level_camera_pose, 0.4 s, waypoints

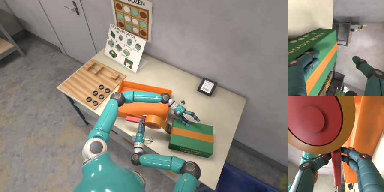R -19 965 458, 11 0 99, 7 100 0, 16, tips 0 -16 145, 12 17 146, -12 17 146. L 308 954 452, 77 38 -52, 33 -93 -19, 85, tips 0 51 146, 12 -50 147, -12 -52 147. Base. Camera 1117, 0 83 56, 100 1 0
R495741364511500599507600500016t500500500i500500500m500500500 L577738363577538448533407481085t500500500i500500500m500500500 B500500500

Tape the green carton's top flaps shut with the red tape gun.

R494749365511501599513599497001t500526487i500476489m500478490 L576741363576538447533407482098t500501500i500488497m500486497
